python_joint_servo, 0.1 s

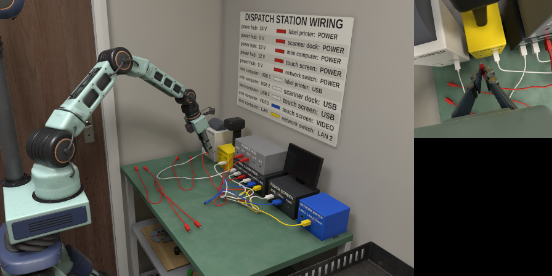R joints -34 49 -17 78 9 32 16, 692 237 99, 41 2 -91, 4 -100 -1, 11. Torso joints 341. Base. Camera -63 -1112 730, 45 82 -35, 88 -48 1
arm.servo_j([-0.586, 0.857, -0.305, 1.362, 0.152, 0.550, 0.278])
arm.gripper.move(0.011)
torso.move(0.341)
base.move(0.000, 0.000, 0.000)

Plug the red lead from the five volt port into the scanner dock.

arm.servo_j([-0.599, 0.940, -0.326, 1.317, 0.159, 0.520, 0.337])
arm.gripper.move(0.000)
